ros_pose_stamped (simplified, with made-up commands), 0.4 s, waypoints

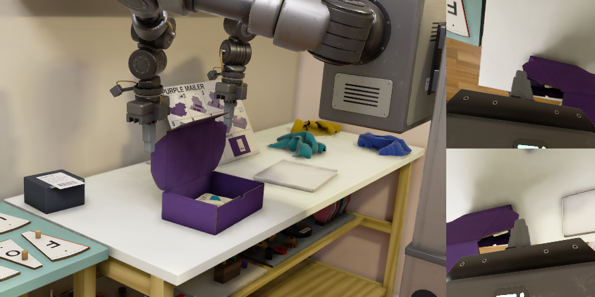R 582 -163 1008, 0 8 -100, 6 -99 -8, 0. L 555 207 1008, 1 -8 -100, 8 -99 8, 0. Camera -382 1250 1390, 55 -80 -26, -81 -58 6
right_pose: {position: {x: 0.5824, y: -0.1634, z: 1.0081}, orientation: {x: -0.999, y: -0.032, z: 0.001, w: 0.040}}
right_gripper: {position: 0.0000}
left_pose: {position: {x: 0.5548, y: 0.2069, z: 1.0079}, orientation: {x: 0.998, y: 0.038, z: 0.002, w: 0.039}}
left_gripper: {position: 0.0000}

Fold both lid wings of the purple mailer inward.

right_pose: {position: {x: 0.5544, y: -0.1573, z: 1.0069}, orientation: {x: -0.999, y: -0.033, z: 0.001, w: 0.041}}
right_gripper: {position: 0.0002}
left_pose: {position: {x: 0.5282, y: 0.1968, z: 1.0067}, orientation: {x: 0.998, y: 0.037, z: 0.003, w: 0.041}}
left_gripper: {position: 0.0002}
